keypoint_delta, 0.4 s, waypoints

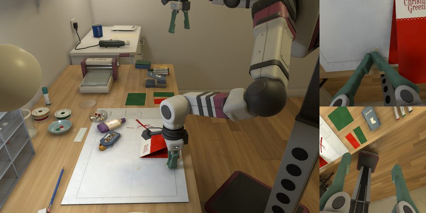R 93 262 1181, 0 100 0, 69 0 72, 100. L 40 566 596, 0 100 0, -18 0 98, 0. Camera 585, 0 51 86, 100 0 0

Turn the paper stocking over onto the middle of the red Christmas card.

R500500500 L514502500499500504501500495
